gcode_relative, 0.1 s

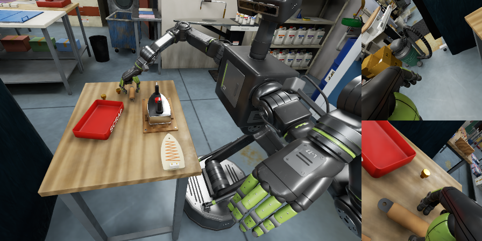R 525 -283 878, -1 0 -100, 100 -1 -1, 46, tips 15 16 124, 23 77 126, 6 78 125, -10 41 66, -21 39 59. L 270 479 1099, 1 0 -100, -97 -26 -1, 96, tips 15 12 123, 21 -106 124, 4 -106 125, -13 -107 122, -28 -104 102. Base. Camera 462 596 1406, -20 -73 -65, -98 20 6

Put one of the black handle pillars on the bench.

T1 G91 G1 X-4.0 Y3.3 Z18.4
